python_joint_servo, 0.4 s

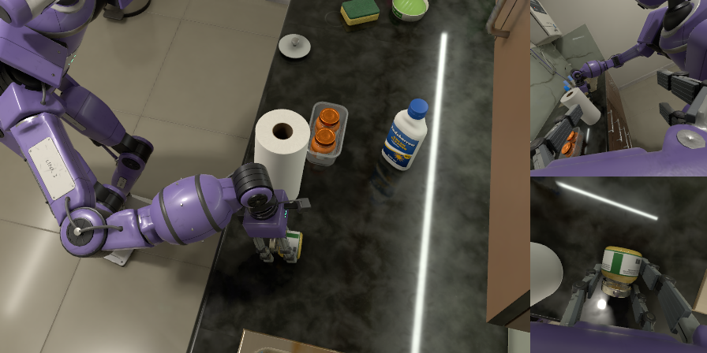R joints 82 60 -32 87 -115 93 23, 720 -240 47, 28 5 -96, 21 -98 1, 59. L joints 35 58 56 131 -38 88 -30, 317 207 334, 9 -96 -26, -98 -3 -21, 128. Torso joints 392. Camera 824 -769 1242, -14 49 -86, 94 35 4
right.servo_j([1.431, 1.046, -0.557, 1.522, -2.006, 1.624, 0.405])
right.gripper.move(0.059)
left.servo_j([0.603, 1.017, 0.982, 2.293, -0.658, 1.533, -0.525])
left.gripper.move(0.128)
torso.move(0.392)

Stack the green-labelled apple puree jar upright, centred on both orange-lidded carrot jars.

right.servo_j([1.560, 1.029, -0.596, 1.444, -2.001, 1.638, 0.167])
right.gripper.move(0.047)
left.servo_j([0.602, 1.016, 0.982, 2.292, -0.658, 1.534, -0.525])
